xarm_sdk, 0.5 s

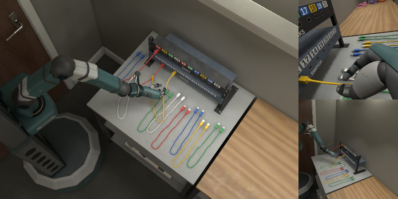R 631 -355 901, 80 13 -59, 12 -99 -5, 3, tips 15 33 124, 16 60 125, 6 44 74. Base. Camera 111 -866 2480, 25 29 -92, 75 -67 -1
arm.set_servo_cartesian([631.2, -354.6, 901.4, -174.8, -53.8, 2.6])
arm.set_gripper_position(30)
arm.move_thumb(15.2, 33.2, 124.1)
arm.move_index(15.6, 59.6, 125.4)
arm.move_middle(6.2, 43.6, 74.2)
base.move(0.0, 0.0, 0.0)

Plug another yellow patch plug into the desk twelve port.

arm.set_servo_cartesian([627.1, -279.3, 836.3, -179.6, -57.0, 11.8])
arm.set_gripper_position(0)
arm.move_thumb(16.3, 45.5, 120.5)
arm.move_index(17.7, 46.5, 121.2)
arm.move_middle(6.2, 43.6, 72.0)
